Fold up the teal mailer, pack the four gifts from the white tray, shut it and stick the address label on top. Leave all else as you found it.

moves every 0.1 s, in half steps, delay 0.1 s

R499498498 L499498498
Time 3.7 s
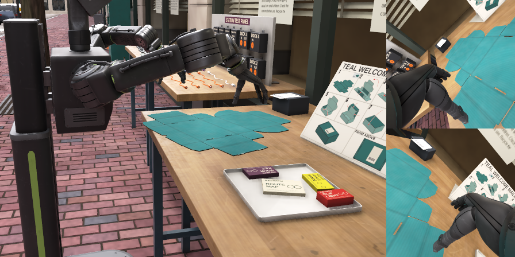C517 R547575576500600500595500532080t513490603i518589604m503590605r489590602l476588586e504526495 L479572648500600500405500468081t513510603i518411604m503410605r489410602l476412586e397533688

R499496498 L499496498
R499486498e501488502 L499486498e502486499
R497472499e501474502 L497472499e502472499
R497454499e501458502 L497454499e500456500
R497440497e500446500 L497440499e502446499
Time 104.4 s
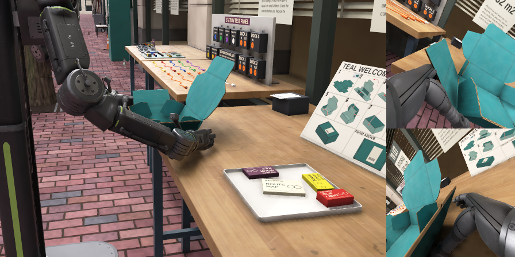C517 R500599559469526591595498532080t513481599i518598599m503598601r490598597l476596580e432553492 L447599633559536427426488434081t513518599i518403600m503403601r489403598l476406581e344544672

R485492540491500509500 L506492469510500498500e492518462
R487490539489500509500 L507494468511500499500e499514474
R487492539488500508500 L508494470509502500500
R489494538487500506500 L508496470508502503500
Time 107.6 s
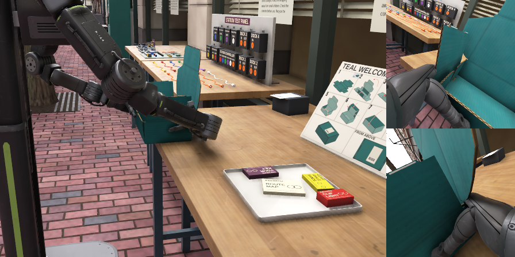C517 R490598580420535549552498586080t512480598i517599598m503599600r489600597l476596580e455549513 L454599620577549459457492410081t512519599i518403600m503402600r489402597l477406581e347556651

R495498502 L501500497i499500500
Ri501499501
Rt502500500 Li500499499
hold
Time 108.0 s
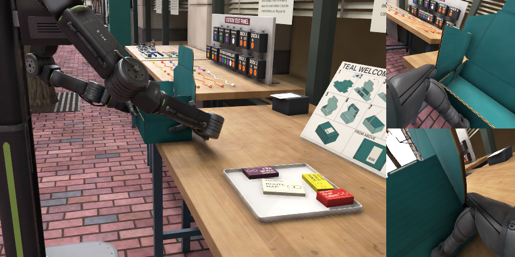C517 R490598581419536546548497588080t513480598i517600598m503599600r489600597l476596580e456548515 L455599619578550461460492409081t512519599i517404600m503402600r489402597l477406581e347557648

R496500502r500500499l500501499 Li500499499
R494500507t502499500 L502500495
R494500511 L504500489t502500500
R494500516 L504500485498500501500
R494500516502500499500 L503500483
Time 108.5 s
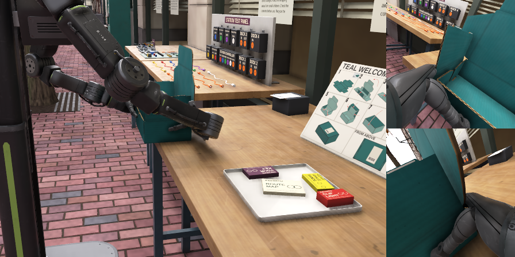C517 R489598582419536546548497588080t513479598i518599598m503599600r489599596l476596580e456548516 L455599619578550461460492409081t513519598i518402599m503402600r489402597l477406581e347557648

R492500517i500498501 L503500483
R495502513502504499500t501500501 L504502485498500501500i500501501
R500502504502518499500e483508473 L503502488
R505502498500532500500t501502501i501498501 Li501504502
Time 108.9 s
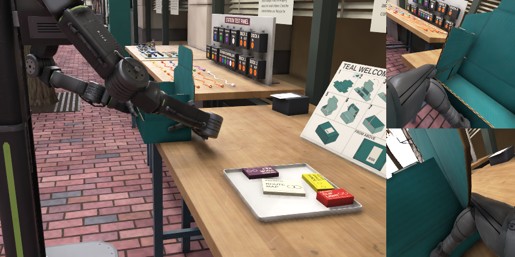C517 R489598584419536546548496587080t513477597i518599599m503599600r489599596l476596580e456548517 L455599617577550461460491409081t513519598i517399597m503401600r489402597l477406581e348558646

R510502489500544500500t499505502 Li501505503
R510500484500552500500t500506502i500501499
R511500482502556499500 Li500507504
R511500482502558499500t501506502 Lt500499501m500502501
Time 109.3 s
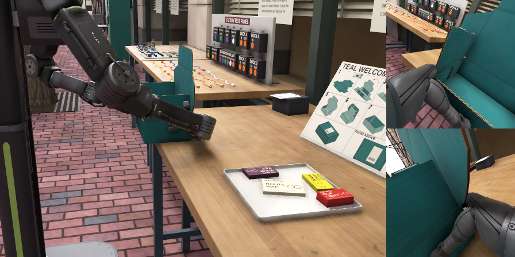C517 R492598582430536562565497576080t512477597i518598599m503599600r489599596l476596580e451550509 L455599616577550461460491409081t514519598i518398597m503400600r489402597l477406581e348558646

R510500482502558499500 Li501509504m500503501
R507500481502558499500t501505502 Li501509504
R505498482507556497500 Lt499500500i501510504
R502498481511554495500t501503502r500499501l500499500 Li501511504m501503501
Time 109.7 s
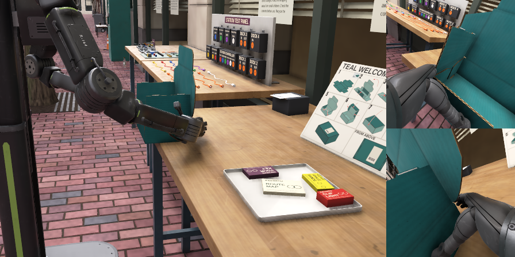C517 R494598579450536579583496555080t512479597i518599598m503599600r489599596l476596580e441552499 L455599616578550461460491409081t513519599i517399598m503400600r489402597l477405581e348558646

R499496483515550493500t501505503i500498501m500499501 Lm501504501
R497496484514546492500t501511505i500495502m500496501r500497503l500498501e422524492 Li501512505
R492498486510540493500t502524507i499489504m500493502r500497502 Li501509504m500503501
R490500487506534493500t502526508i499489504m500493502r500495503l499498501 Lt500496501i500505502r500504503l500503502
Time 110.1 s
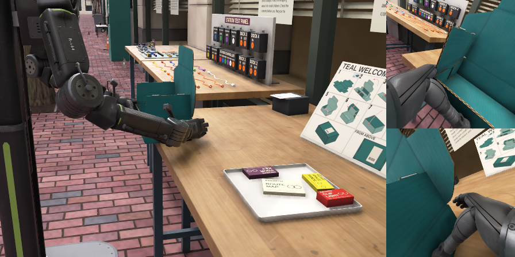C517 R496597575471532590594490534080t511479598i518595600m503597601r489598598l477592583e430555495 L456599617578550462461491409081t513519599i518400598m504401600r489402597l477405581e348558645

R489500490504530494500t503537507i499486504m500492502 Lt500493503
R489500494504530494500t503529504i500491502m500495501r500497502l499499500 Lt500494502
R487500495505530496500t504525502i500490503m500492503r500497502l499500500 Li501507504
R485500496502528495500t504506501i500496503m500494503r500495502l500499501 Lr501503501
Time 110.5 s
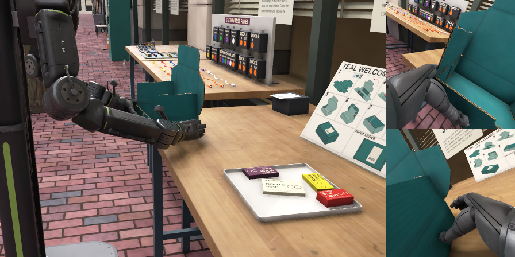C517 R495597572485531594597487520059t508513605i517581604m503588603r490593601l477588586e422557494 L455599616578550462461491408081t513514601i517397596m503399599r489404599l477411585e348558645

R486498493502528495500t506473499i501506501m500501502
R485496491500526491500t505467498m500501501r500496501l500498501 Lt500507497i501505503m500502501r500499499l499495496
R484494494498526486500t505475499m500501500r500496500 Lt500507498i501507504r500496497l499494495
R481494498496524482500t504497499i500498500m500498500r500495500l500497502 Lt500505498i501509505m501505502r500497497
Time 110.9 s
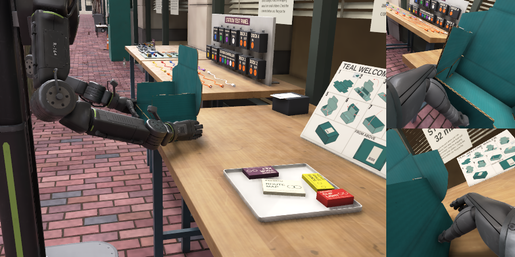C517 R494596570499531595598484507073t508500605i518585606m503586606r490588602l477586587e413559495 L455599616578550462461491408081t513516600i517396596m503398599r489403599l477410584e348558645

R480494500493524479500t505512501i500493501m500495500 Li501510505l499495496
R480494500492526477500t505525499i499488502m500493500r500495500l500496502 Li501511506m501506503r500499500l499497498
R482494499494526476500t506533495i499483502m500491500 Li502513506m501507503r500501501l499497498
R482494499494526476500t506522495i500486500m500492500r500495500l500496502 Li502513506m501507502
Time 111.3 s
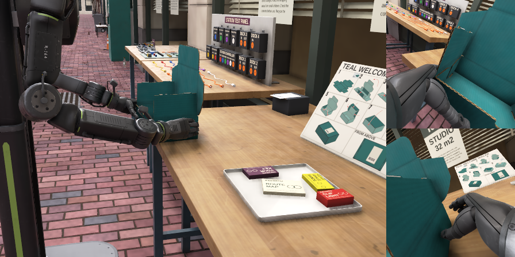C517 R492596569513534593596473496047t508518605i517576607m504580605r490582602l477582589e404561500 L456599616578550462461491408081t513519599i517398597m503400600r489400596l476406581e348558645

R481494498494524476500t504478501i501501498m500496500r500493500l500495502 Li501511505l500499499
R483494497492524477500t503466503i501506498m500497500l500494502 L499500498m500499499
R484494499491520476500t503458501i500509499m500501500r500498500l500498501 Lm499497499
R482496504490516474500t507470499i500500499m500496500r500496500l500496501 Li501510504m500498500
